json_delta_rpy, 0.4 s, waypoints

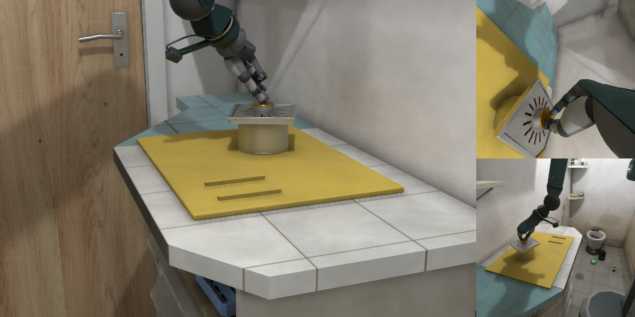R 574 291 963, 47 -20 -86, 44 90 3, 2, tips 15 34 125, 16 58 125, 6 45 63. Base. Camera 276 -839 1186, 21 94 -28, 98 -22 -1

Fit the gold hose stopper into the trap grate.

{"arm": {"position": {"x": -0.1, "y": 0.0, "z": -0.2}, "grip": 0.08, "thumb": {"thumb_x": 0.0, "thumb_y": -4.7, "thumb_z": 0.0}, "index": {"index_x": -0.1, "index_y": 4.7, "index_z": 0.2}, "middle": {"middle_x": -0.1, "middle_y": -0.1, "middle_z": 0.6}}}
